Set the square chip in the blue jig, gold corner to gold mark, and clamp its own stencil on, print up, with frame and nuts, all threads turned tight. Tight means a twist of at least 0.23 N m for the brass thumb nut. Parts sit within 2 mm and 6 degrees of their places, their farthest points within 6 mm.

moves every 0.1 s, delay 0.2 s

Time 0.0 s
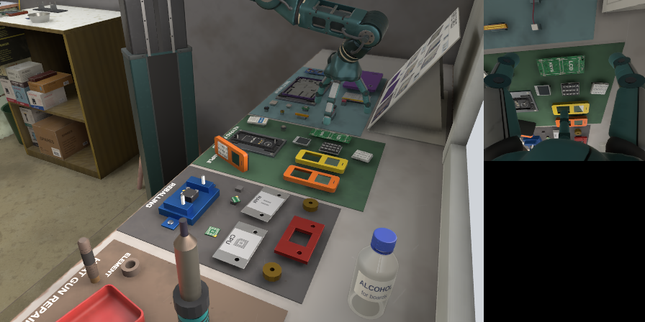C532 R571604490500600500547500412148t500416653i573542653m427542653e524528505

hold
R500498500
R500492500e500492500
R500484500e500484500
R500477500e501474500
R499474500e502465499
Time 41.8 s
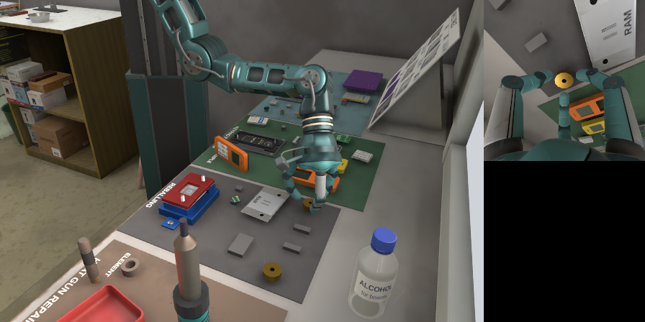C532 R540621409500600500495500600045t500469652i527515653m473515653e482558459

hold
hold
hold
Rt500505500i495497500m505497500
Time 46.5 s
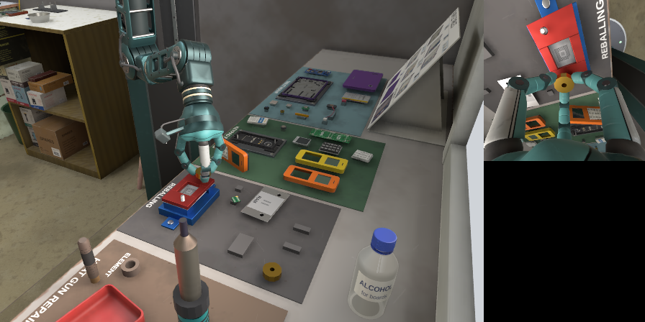C532 R482611421500600500478500598028t500477652i519511652m481511652e438569489

R500501500t500499500i501500500m499500500
Rt500499500m499501500
Rt500498500i501501500m498501500
Rt500498500i502501500m498501500
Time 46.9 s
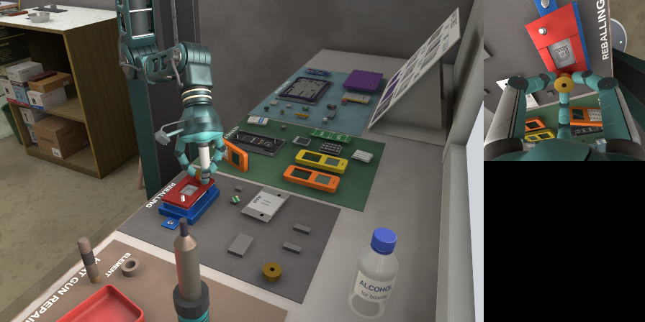C532 R481611421500600500478500598031t500476652i521512652m480512653e438568489

Rt500494500i506503500m494504500
Ri506503500
hold
hold
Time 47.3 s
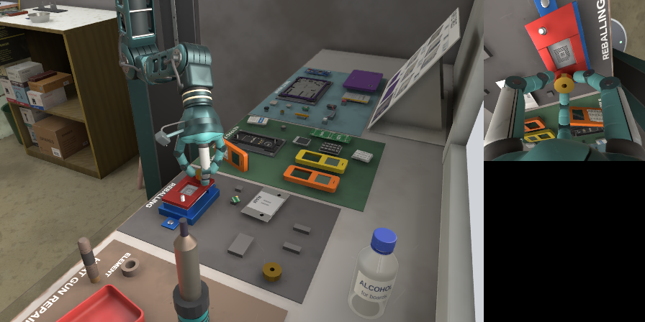C532 R481612421500600500478500598041t500471652i525514652m475514653e438568489

Rt500499500
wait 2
R504499486
R507499476
R509499490
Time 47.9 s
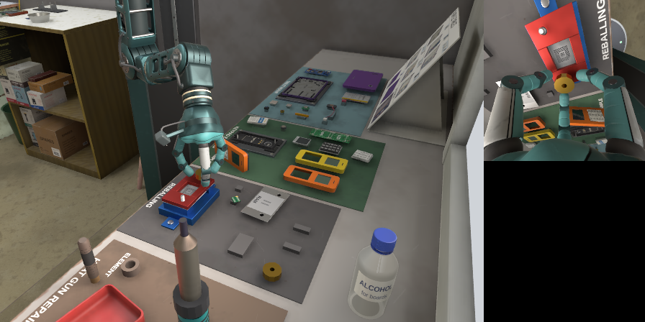C532 R482611419500600500478500598045t500469652i527516653m473515653e439569488

R509500515
R508500529
R507500531501500499500i495497499
R495500518i493496499
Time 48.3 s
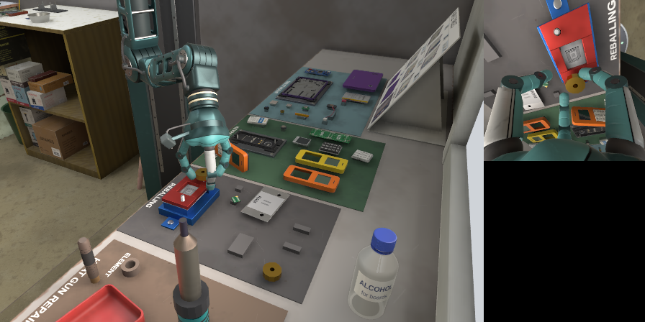C532 R485611421500600500478500598049t500469652i532518653m473515653e439569487

R480500502i497498499
R471501493i499500500
R470502491
R486501488t500506499
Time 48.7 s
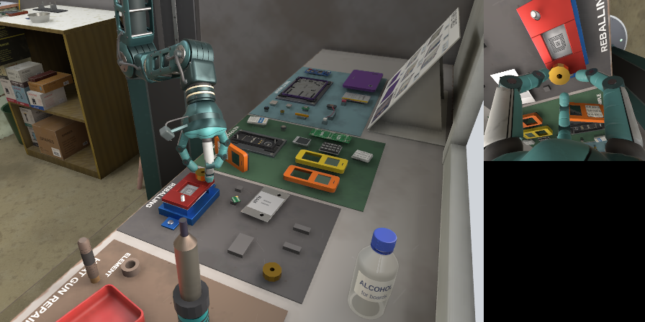C532 R480611424501600500477500597048t500464653i526515652m473515653e436568492

R507499482
R520499479t500501500
R524500478
R519501494t500499500m506497498
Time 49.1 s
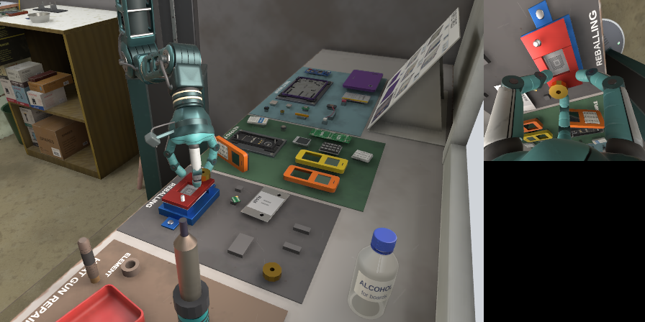C532 R479611418501600501478499597048t500470652i526515653m469518654e440569488

R512500516
R507499530m501500500
R506500533500500499500
R496500519i493496498
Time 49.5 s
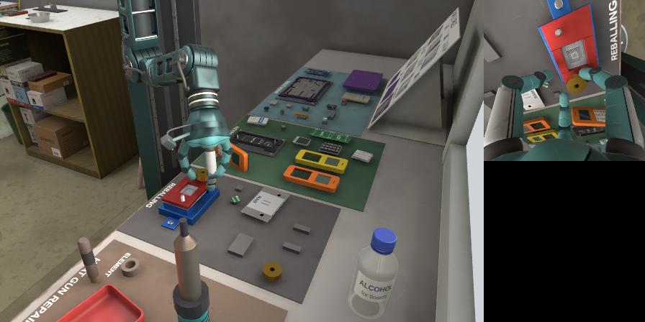C532 R485611421500600501478499597049t500469652i532519654m474515652e439569487

R482500502i497498499
R472501492i499500500
R469501490t500504499
R485501488t500506499
